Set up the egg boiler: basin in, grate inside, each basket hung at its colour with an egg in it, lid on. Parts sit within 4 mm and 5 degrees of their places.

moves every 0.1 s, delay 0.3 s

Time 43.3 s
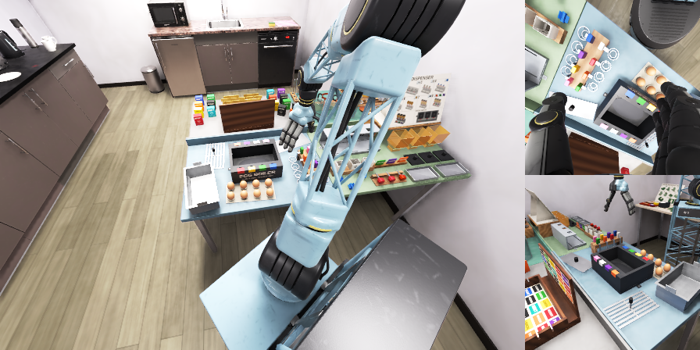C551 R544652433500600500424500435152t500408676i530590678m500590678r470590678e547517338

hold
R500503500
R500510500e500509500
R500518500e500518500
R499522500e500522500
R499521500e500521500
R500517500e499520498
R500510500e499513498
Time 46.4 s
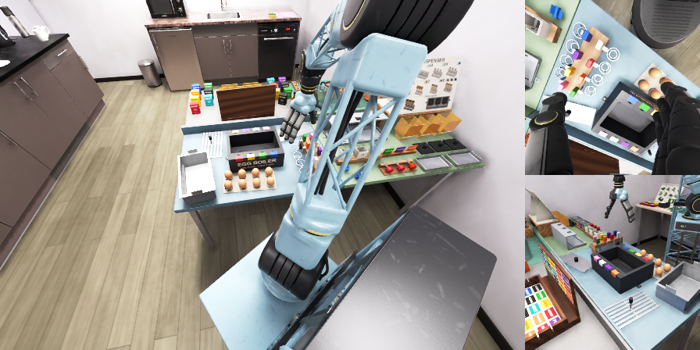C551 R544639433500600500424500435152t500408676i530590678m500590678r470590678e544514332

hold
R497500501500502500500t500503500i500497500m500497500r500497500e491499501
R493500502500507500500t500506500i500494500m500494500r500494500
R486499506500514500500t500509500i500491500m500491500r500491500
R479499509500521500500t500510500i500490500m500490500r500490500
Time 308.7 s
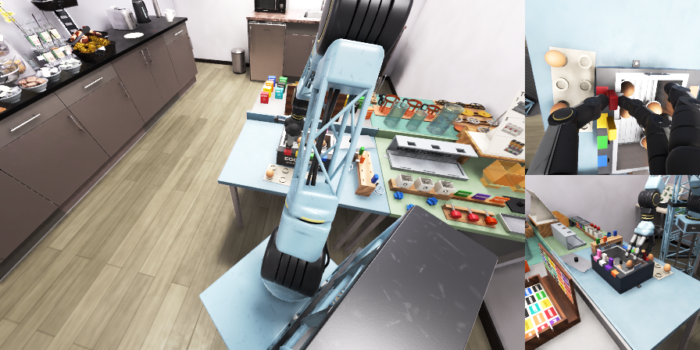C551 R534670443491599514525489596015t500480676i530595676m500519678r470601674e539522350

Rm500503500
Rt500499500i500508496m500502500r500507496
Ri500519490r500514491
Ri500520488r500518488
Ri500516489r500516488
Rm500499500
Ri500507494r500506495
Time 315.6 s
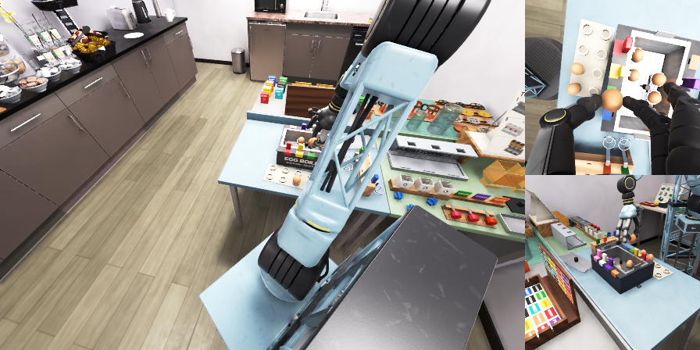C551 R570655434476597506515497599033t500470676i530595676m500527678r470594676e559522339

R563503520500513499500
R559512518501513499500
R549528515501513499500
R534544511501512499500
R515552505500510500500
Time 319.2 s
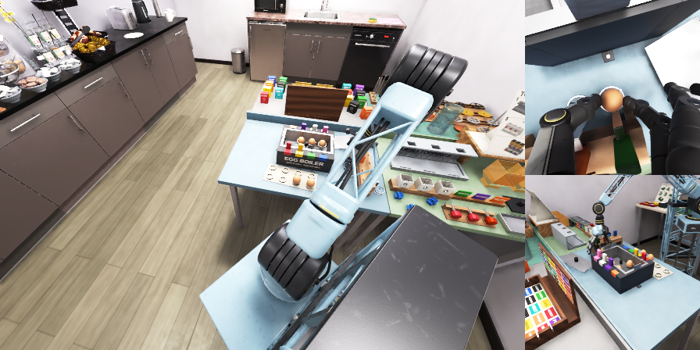C551 R621693443483597515552496585033t500470676i530595676m500527678r470594676e586550358

R500501499
hold
R500501500
hold
R499501500
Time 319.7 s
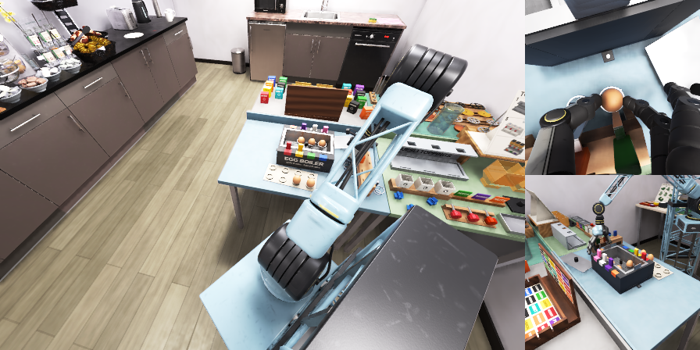C551 R621693442483597515552496585033t500470676i530595676m500527678r470594676e586550358

hold
hold
R500501500500501500500
R500501500500502500500
R500501500500503500500
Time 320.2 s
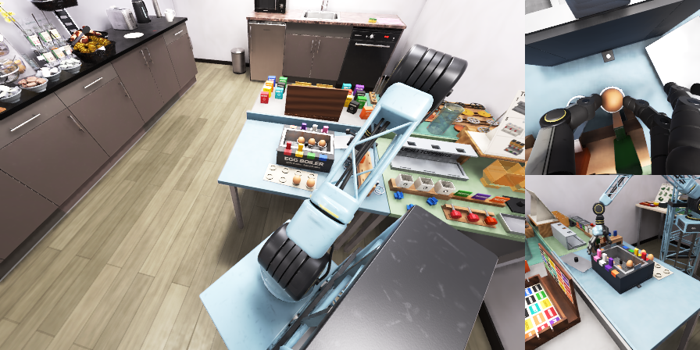C551 R621693443483597515552496585033t500470676i530595676m500526678r470594676e586550358

R500501500500503500500
hold
hold
hold
R499500499
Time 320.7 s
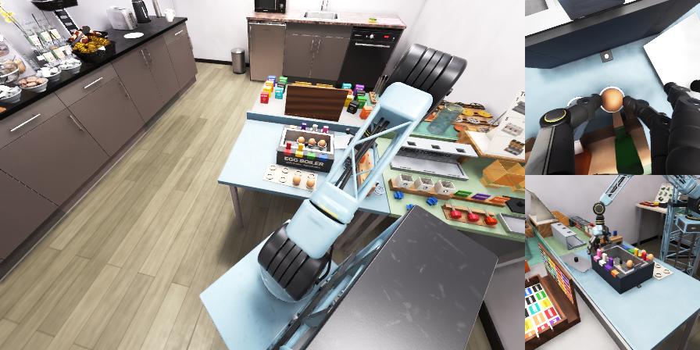C551 R621693443484597515556496583033t500470676i530595676m500526678r470594676e586550358

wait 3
Rt500504499m500494499
Rt500499500m500499500
Rm500501500
R500501500t500499500
Rt500499500m500501500
Rt500498500i500502499m500501500r500502499
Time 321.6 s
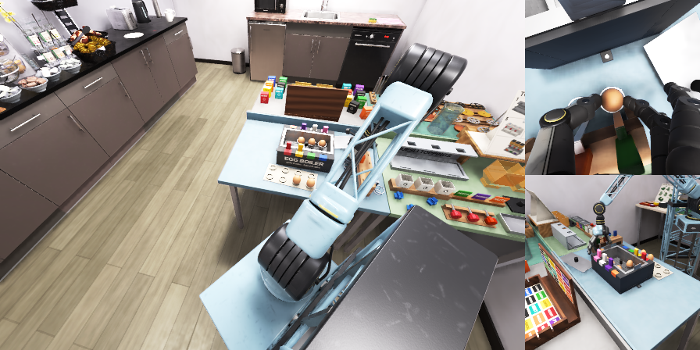C551 R621693442484597515556496583035t500469676i530595676m500528678r470594676e586550358

Rt500496500m500504500
Rt500496500
hold
Rm500501500
R500495500
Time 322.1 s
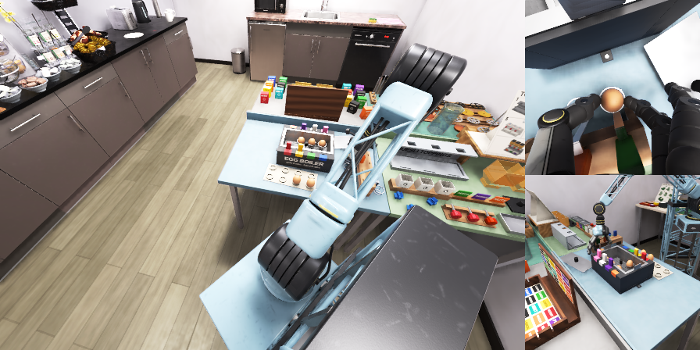C551 R621694442484597515556496583042t500466676i530596676m500532678r470596675e586550358

R500488500m500499500
R500478500499497499500t500500499i500506497r500506498
R499470500499491498500t500501500i500515491r500514493
R500461500498482496500i500520488r500517490e492485490
R501454499498474493500i500519487r500516490
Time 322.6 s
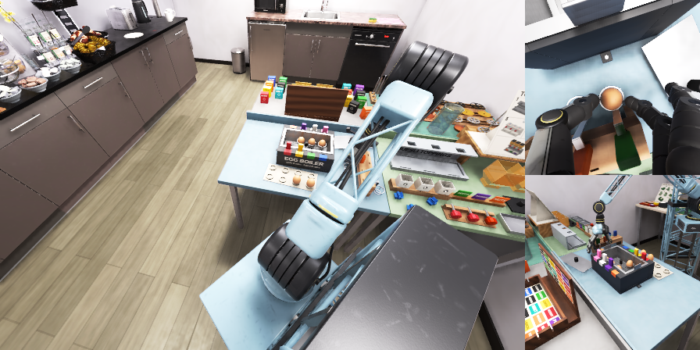C551 R621689442484598515554496584044t500465676i530597675m500532678r470597675e584548357

R501458499498469492500i500515490r500514490
R501469498499467491500i500509493r500511492
R504482496500466491500i500505496r500508494
R506492494501466491500i500502498r500505496
R507497494503467492500
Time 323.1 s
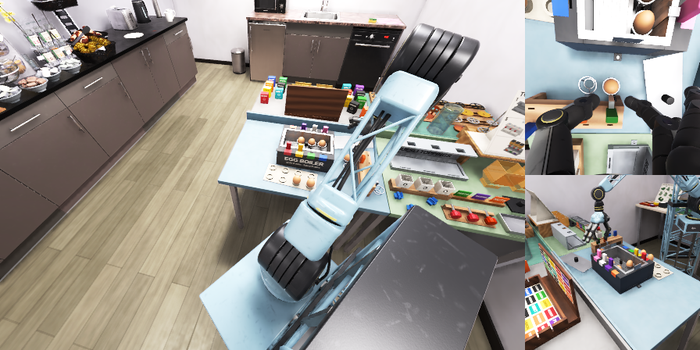C551 R622667442493600506502494600042t500466676i530623659m500531678r470621660e579539351

R507500493504467492500i500501499
R507500492505467492500
R507500492505466493500r500501499
R508499492506466494500e517496474
R508500491507467495500e522499470
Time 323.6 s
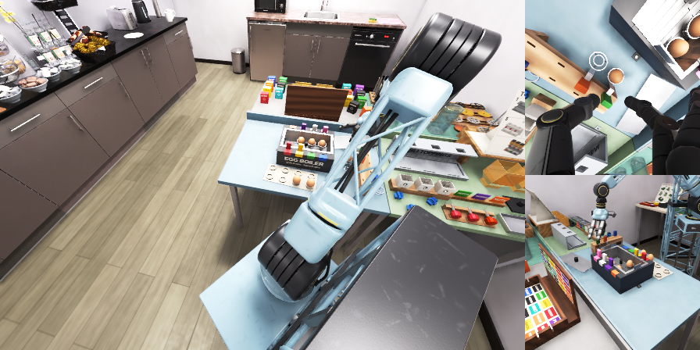C551 R626666438503599512441492581042t500466676i530624657m500531678r470624658e580535344

R508500491508468496500r500502498
R507500493508470497500
R506500495506476498500
R504500496505483500500e513504486
R502500498503490500500e505501494
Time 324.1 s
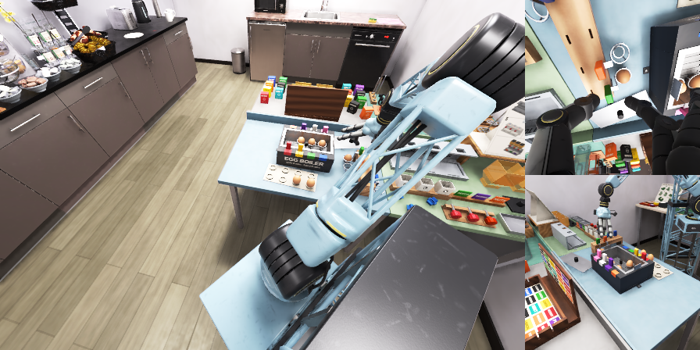C551 R629666435500597525407491537042t500466676i530624657m500531678r470623659e591535329

R501500499501496500500
hold
hold
hold
hold
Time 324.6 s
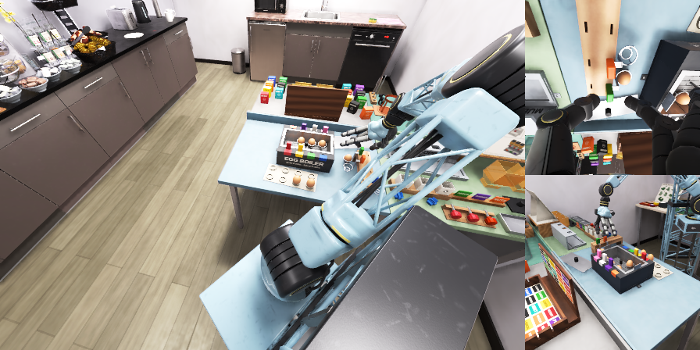C551 R630666434496596529402490520042t500466676i530624657m500531678r470623659e595536325

R501502502496500501500t500504500m500496500r500502498e495502514
R502503505491500502500t500507500m500494500e492506527
R501504509488500503500t500510500e495511531
R502503508488500503500t500505500m500494500
R503503508488500502500t500505500m500494500
R502504508487500502500i500499501m500495499r500502498
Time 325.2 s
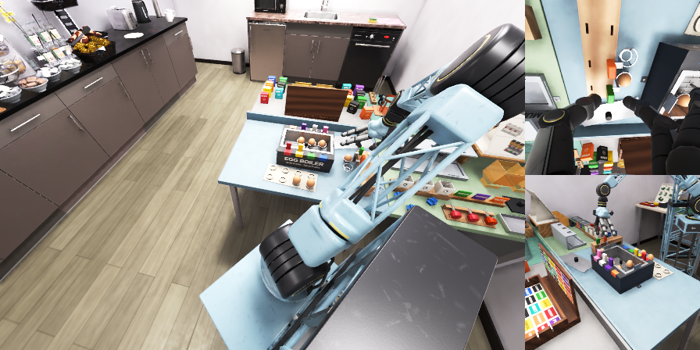C551 R631668436493598516403489521030t500473676i530624657m500526678r470622659e593539334

R501505509487500503500t500506498i500495504m500491497r500499500
R502505507488500503500t500501500i500501500m500499500r500503497
R502508506490500502500t500501500r500505496
R501511505492500501500r500503497
R501514503r500505496
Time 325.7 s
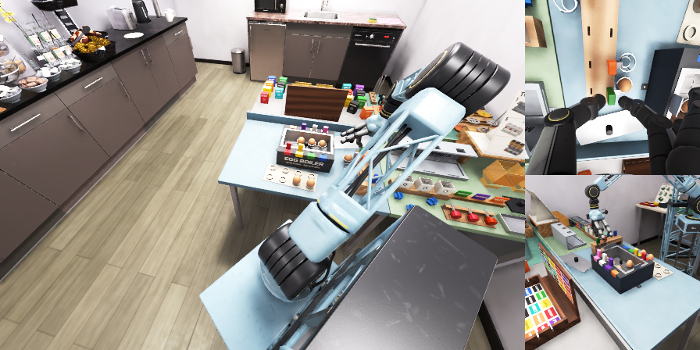C551 R632670439488599496403489523017t500478675i530622659m500518677r470619662e594550349

R500514501r500502498
R500508499500500500500
hold
R500500500
hold
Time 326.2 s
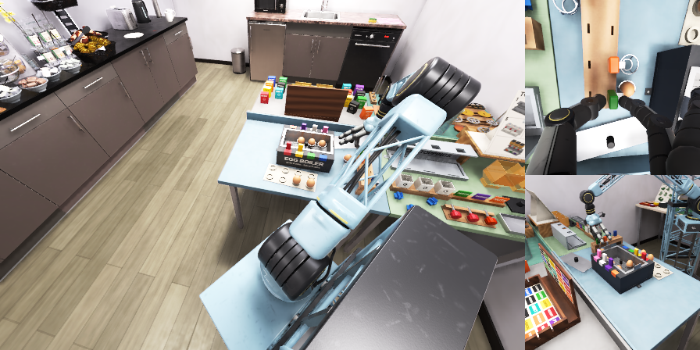C551 R633676440487598489403490524020t500477676i530625657m500521678r470624657e596557355

hold
Rt500503500m500496500
R500499501t500504500m500495500
Rt500504500m500495500
Rt500504501m500494500
Rt500501500m500499499
Rt500502499i500497502m500495498r500498502
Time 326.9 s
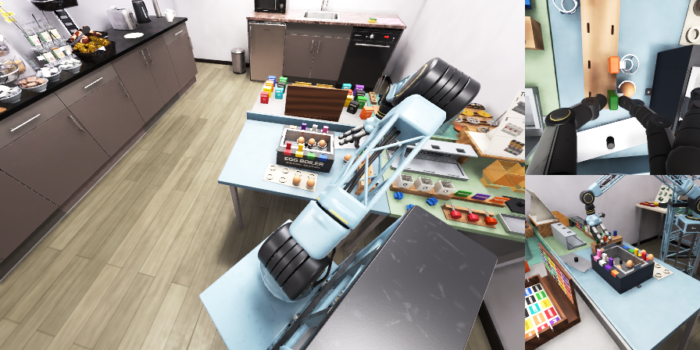C551 R633676441487599489403490524014t500480676i530625657m500517678r470624657e596557355

Ri500493506r500494505
Rt500503499i500493506m500493498r500493506
Ri500494505m500494498r500493505
Ri500492506r500494505
Rr500494504
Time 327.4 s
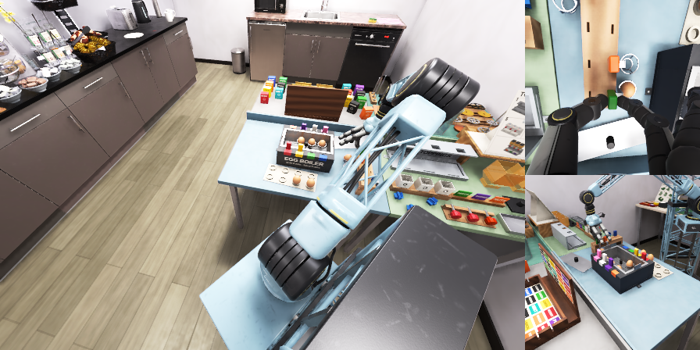C551 R633676441487599489403490524012t500481676i530620661m500516678r470620661e596557355

Ri500495504r500495504
hold
hold
Rt500507498i500500499m500490497r500499500
R499498500t500511496i500499500m500483493r500499501
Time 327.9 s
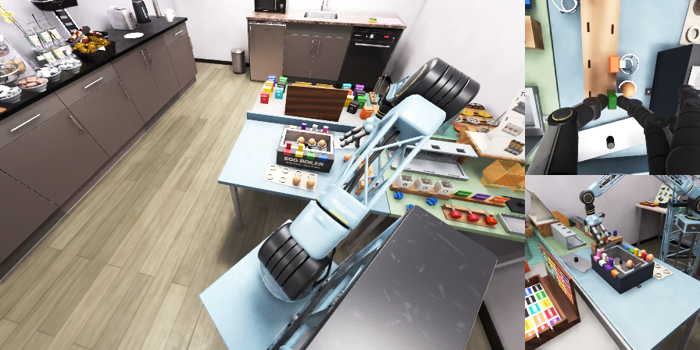C551 R633676441487599489403490524012t500481676i530612668m500516678r470612667e596557355

R499495500t500515494i500496503m500478490r500496503
R500492500i500492505m500478490r500492505
R500490500i500492505m500478490r500495503
R500489500r500497502
R500488500i500494503r500496502
R500486499
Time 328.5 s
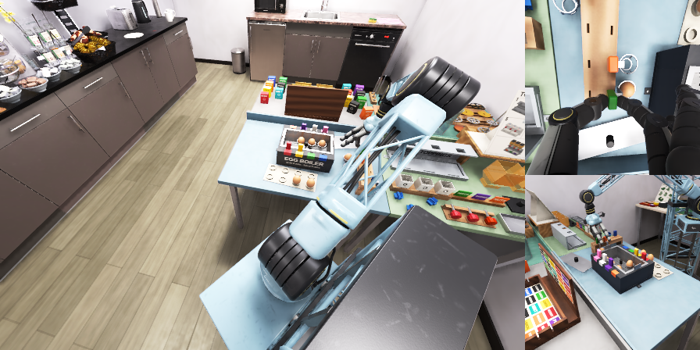C551 R632673441487599489403490524010t500482675i530605672m500515678r470605672e595556354

R500485499i500495503r500497501
R500486500i500495502r500497501
R500491501r500496502
Rr500495502
hold
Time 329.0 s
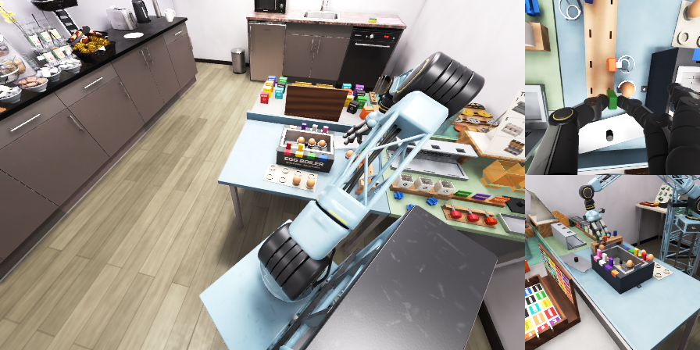C551 R633667441487599489403490524010t500482675i530599675m500515678r470601674e594553353

Ri500499500r500497501
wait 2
R499492499500502500500
R499483499500505500500
R500473499500509500500
R500467500500511500500
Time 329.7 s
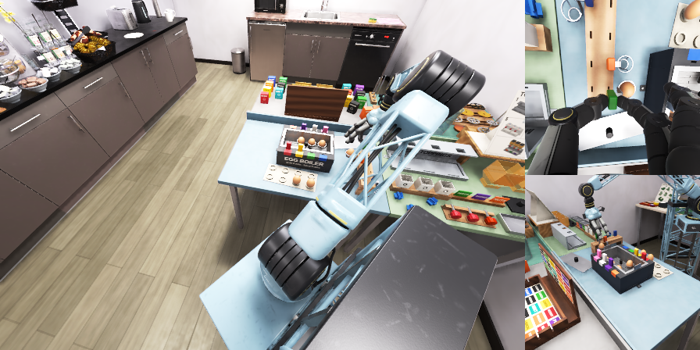C551 R632664441487599489404490525010t500482675i530594676m500515678r470595676e593552353

R496458500500515500500
R488452499500520501500
R473455498500527501500
R457465497500532500500
R444479497500532500500
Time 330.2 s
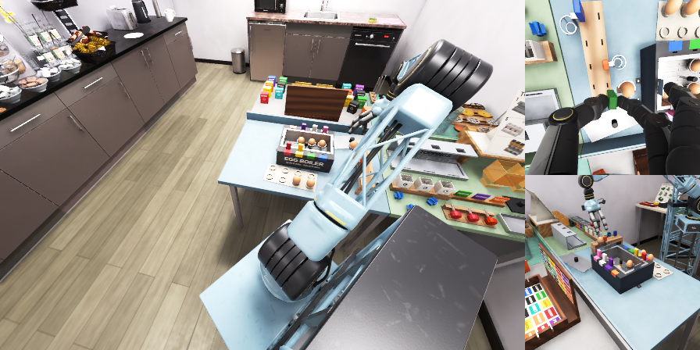C551 R631648441485599492411490544010t500482675i530594676m500515678r470595676e587543349

R438491497500530501500e463468482
R436499497500530501500e463472483
R435500497500530501500e461474484
R435499497500530500500e460476484
R436500497500530500500
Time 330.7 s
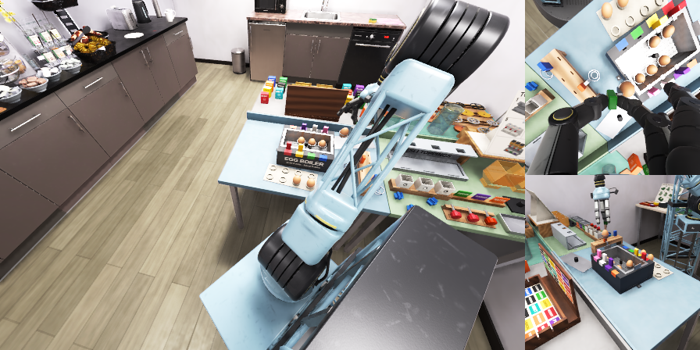C551 R605635439483599502449490585010t500482675i530594676m500515678r470595676e567525339

R439508497500531501500
R444517497501530501500
R466532498500524501500
R488542499500516500500
R500544500500508500500
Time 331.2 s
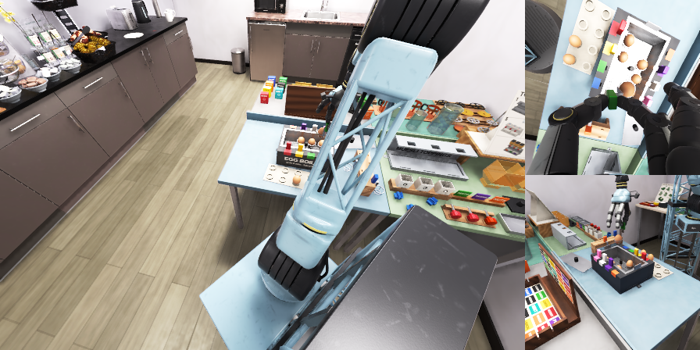C551 R568639438488599512509489599010t500482675i530594676m500515678r470595676e547515333

R500535499
R500525498
R500517498
R500509499
hold
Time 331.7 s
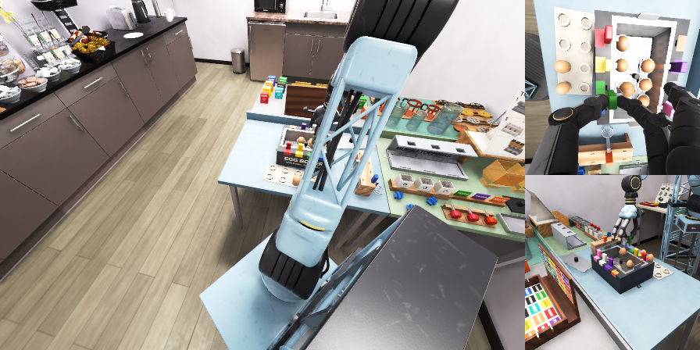C551 R565658437490599513524490596010t500482675i530594676m500515678r470595676e548519340

hold
hold
hold
R499502499
R499504498
R499505498
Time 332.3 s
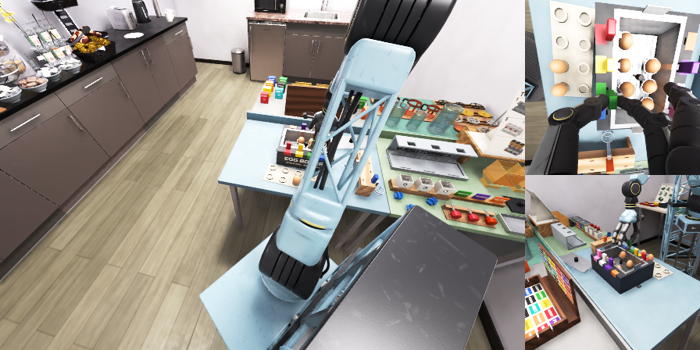C551 R565661437490599513524489596010t500482675i530594676m500515678r470595676e549519341

R500504499
hold
hold
hold
R500500500
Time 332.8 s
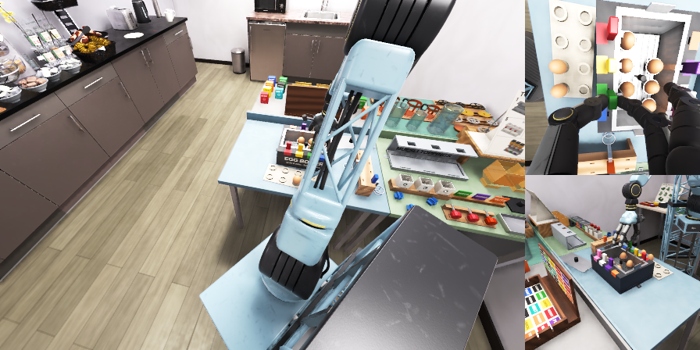C551 R565663436490599513524489596010t500482675i530594676m500515678r470595676e549520342

R500501500
R500503500
R500504500
R500504500
R500504499
R500504499
R500504500
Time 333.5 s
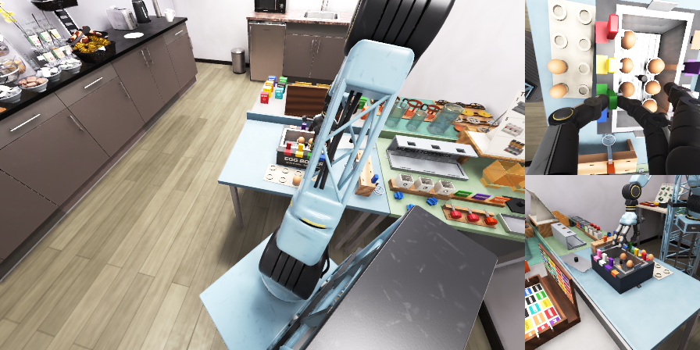C551 R565665436490599513524489596010t500482675i530594676m500515678r470595676e549521343

R500504500
R499504500
R499504500
R500504500
R500504500
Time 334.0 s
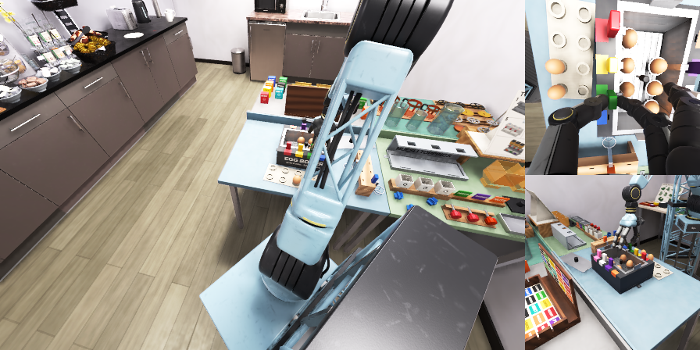C551 R565668436490599513524489596010t500482675i530594676m500515678r470595676e550521344

R500503500
R500502500
R500502500
R500502500
hold
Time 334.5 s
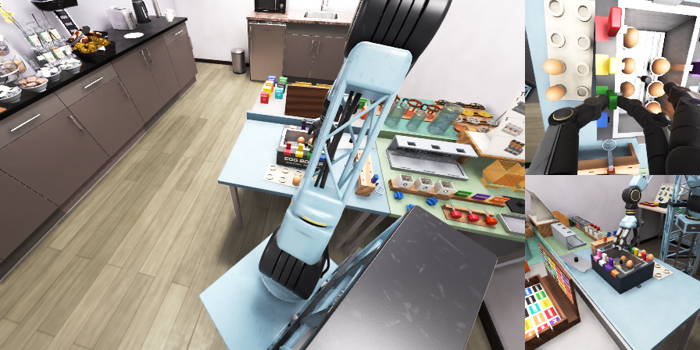C551 R565669436490599513524489596010t500482675i530594676m500515678r470595676e551522345

R500500500
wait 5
Rt500509496m500485494
Rt500502499m500496499
Rt500499500m500501500
hold
Rt500499500m500501500
Rt500499500
Rt500497500i500502499m500503500r500502499
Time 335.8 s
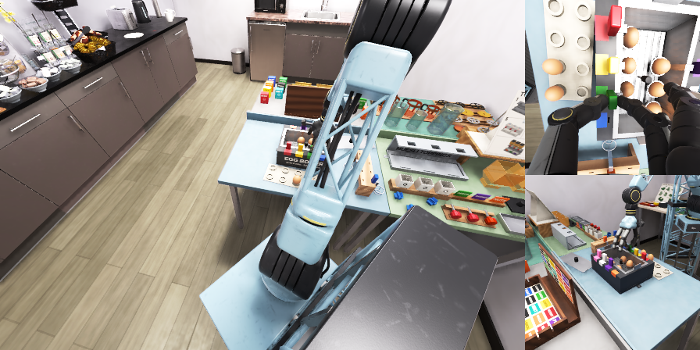C551 R565670436490599513524489596014t500480676i530594676m500518679r470595676e551522345

Rt500496500m500503499
Rt500497500
Rt500499500i500512494r500512494
Ri500516491m500501500r500520489
Ri500521488r500520488
Ri500518488r500514490
Ri500513490r500507494
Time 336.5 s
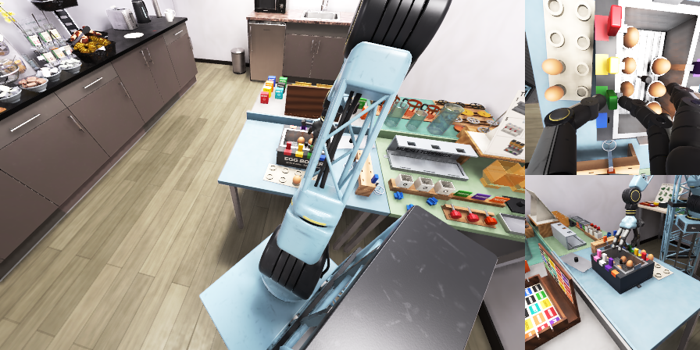C551 R565670436490599513524489596020t500477676i530604671m500520678r470607670e551522345

Ri500507494r500505496
R500497500t500497500m500503500r500505496
R500488500t500493500i500502498m500507500r500508493
R500478498500498501500t500490500m500510500r500505496
R499470492500491503500t500489500m500511500
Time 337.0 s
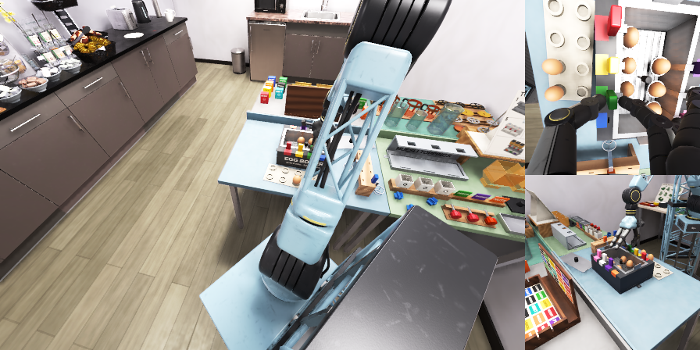C551 R565669436490599513524489596021t500477676i530624658m500521678r470620661e550522345

R499470481499483505500
R500481465499476507500
R498493452498471509500
R498501446496468509500
R497507446494467509500
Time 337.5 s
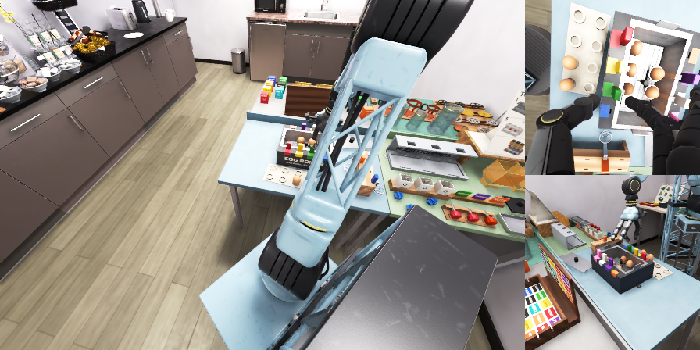C551 R564657425479597508497491600045t500465676i530624657m500533678r470624657e552517334

R497521452493466509500
R498534462493467508500
R498545478492471507500e534528531
R498548490493476505500
R500541497495483503500
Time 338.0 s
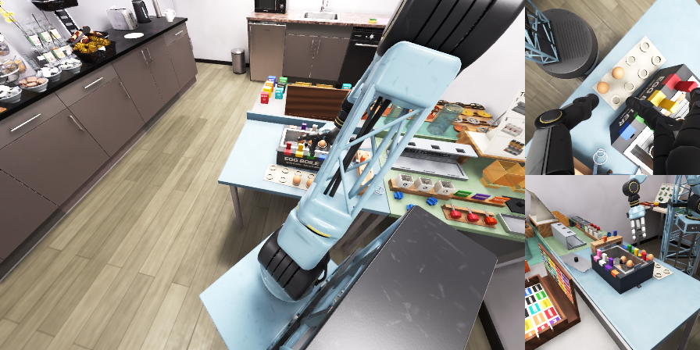C551 R563664402468593485445494584046t500464676i530624657m500534678r470624657e561519332

R499527500497489501500
R499513500
hold
hold
hold
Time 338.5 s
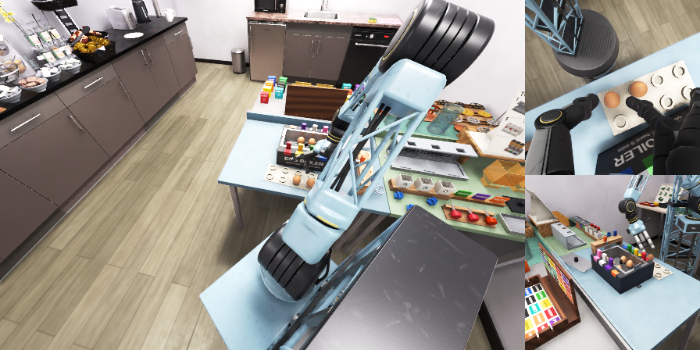C551 R562682399469590469424497565046t500464676i530624657m500534678r470624657e572532346

hold
R500508500
R500516501
R499521502
R500521501
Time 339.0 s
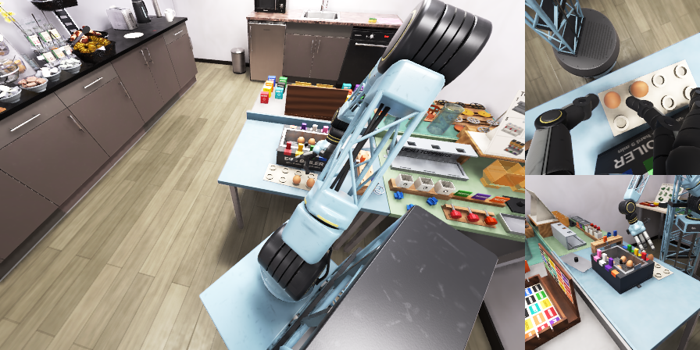C551 R562684399469590469425497566046t500464676i530624657m500534678r470624657e572532347

R500520500
R500516500
R500509500
hold
hold
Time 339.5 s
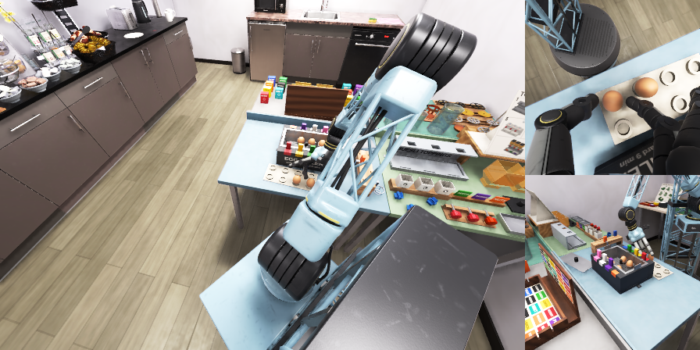C551 R562693399469590469425497566046t500464676i530624657m500534678r470624657e576538353

hold
R499500501t500501500m500499500
Rt500505500m500496500
R499500501
Rt500505500m500496500
Rt500505500m500496500
